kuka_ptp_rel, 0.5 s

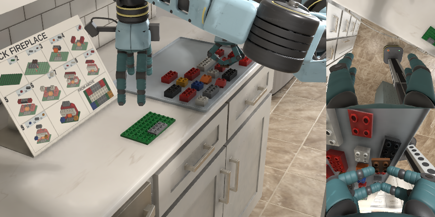R joints 75 109 -115 104 -67 51 -10, 252 -473 968, 8 36 -93, -98 21 0, 20, tips 19 -18 109, 19 18 109, -19 6 108, -19 -6 108. L joints 125 61 -109 102 109 -98 130, 452 289 1274, 0 0 -100, 0 -100 0, 112, tips 19 66 131, 19 -66 131, -19 -66 131, -19 66 131. Torso joints 873. Base. Camera 315 1206 1726, 8 -87 -48, -100 -8 -1

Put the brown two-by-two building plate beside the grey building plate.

R: PTP_REL {A1 -1.00, A2 -21.70, A3 6.88, A4 2.55, A5 -8.41, A6 6.89, A7 3.35}
R: GRIP(5.1)
R: SET_thumb({thumb_x 0.0, thumb_y -1.9, thumb_z 1.0})
R: SET_index({index_x 0.0, index_y 1.9, index_z 1.2})
R: SET_middle({middle_x 0.0, middle_y 1.8, middle_z 1.7})
R: SET_ring({ring_x 0.0, ring_y -1.8, ring_z 1.7})
L: PTP_REL {A1 0.11, A2 0.22, A3 0.03, A4 0.28, A5 0.00, A6 -0.06, A7 0.09}
